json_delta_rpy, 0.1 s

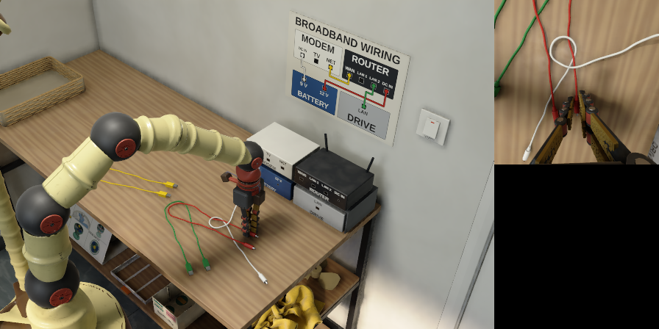R 605 72 19, 0 -1 -100, 87 49 0, 11. Camera 24 -1048 1277, 36 69 -62, 89 -45 0

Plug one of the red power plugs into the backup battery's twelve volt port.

{"arm": {"position": {"x": 3.3, "y": 4.2, "z": 6.9}, "rotation": {"roll": 0.0, "pitch": 0.0, "yaw": 1.0}, "grip": 0.00}}
